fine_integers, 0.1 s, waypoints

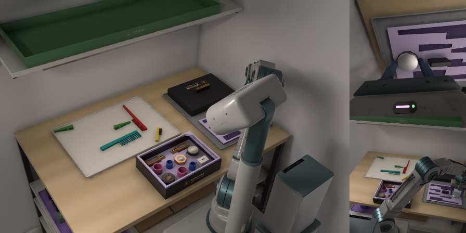R 416 -437 27, 2 0 -100, 4 100 0, 62. Base. Camera -473 721 1145, 60 -49 -63, -61 -79 4
41648,-43706,2656,660,31234,-35,6151,0,0,0

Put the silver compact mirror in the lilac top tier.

41625,-43711,2627,668,31229,-21,6854,-5,-4,4
